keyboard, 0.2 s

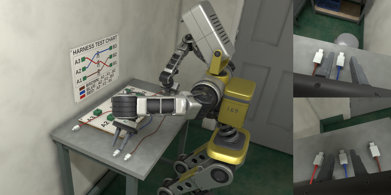R 207 701 1382, 34 70 63, 88 0 -47, 36. L -87 702 826, -33 71 -62, -88 0 47, 36. Base. Camera 746, 3 48 88, 100 -6 0

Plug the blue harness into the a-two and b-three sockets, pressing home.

R> a1 f19 L> d1 f18
